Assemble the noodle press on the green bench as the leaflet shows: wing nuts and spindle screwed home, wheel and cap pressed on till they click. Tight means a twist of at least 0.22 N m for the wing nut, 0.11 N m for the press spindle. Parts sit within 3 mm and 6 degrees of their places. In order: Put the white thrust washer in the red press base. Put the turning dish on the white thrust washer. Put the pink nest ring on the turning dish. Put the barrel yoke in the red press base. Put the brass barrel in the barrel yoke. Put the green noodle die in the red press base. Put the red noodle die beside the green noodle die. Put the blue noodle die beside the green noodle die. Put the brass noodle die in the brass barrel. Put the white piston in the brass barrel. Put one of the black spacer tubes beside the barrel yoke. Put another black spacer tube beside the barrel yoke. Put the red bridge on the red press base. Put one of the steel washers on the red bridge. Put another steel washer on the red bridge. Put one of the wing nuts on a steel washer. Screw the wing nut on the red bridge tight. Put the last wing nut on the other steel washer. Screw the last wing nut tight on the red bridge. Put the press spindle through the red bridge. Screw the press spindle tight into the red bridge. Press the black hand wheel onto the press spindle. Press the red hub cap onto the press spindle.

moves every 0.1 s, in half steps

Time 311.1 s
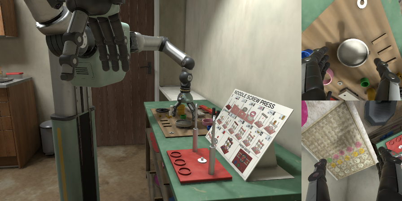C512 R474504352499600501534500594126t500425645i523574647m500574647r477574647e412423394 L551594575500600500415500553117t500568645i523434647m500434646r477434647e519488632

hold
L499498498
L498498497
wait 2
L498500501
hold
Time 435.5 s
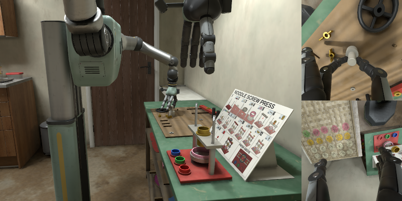C512 R525504373499600500499500600126t500425645i523574647m500574647r477574647e451423390 L538595636500600500560500580016t500518645i523404635m500485646r477403634e475487649

Li500506504r500506505
Lt500485494i500505504m500524489r500507505
Li500507504r500507504
L499494498
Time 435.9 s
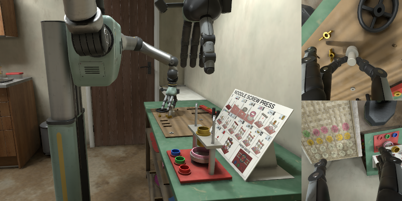C512 R525504373499600500499500600126t500425645i523574647m500574647r477574647e451423390 L538595636500600500560500580016t500518644i523410639m500484646r477409639e475487649

L498476497i500504502r500505503
L500456490i500504502r500507504
L506438468i500504502
L513428440501498502500
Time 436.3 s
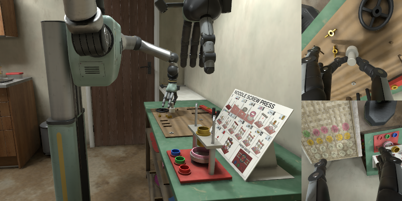C512 R525504373499600500499500600126t500425645i523574647m500574647r477574647e451423390 L539587633500600500560500580016t500518644i523418643m500484646r477418643e473485650

L518432417501496502500i500503501
L521440404500494500500i500503501r500502501
L521446399500490500500e557468472
L521448399500488500500e564458465
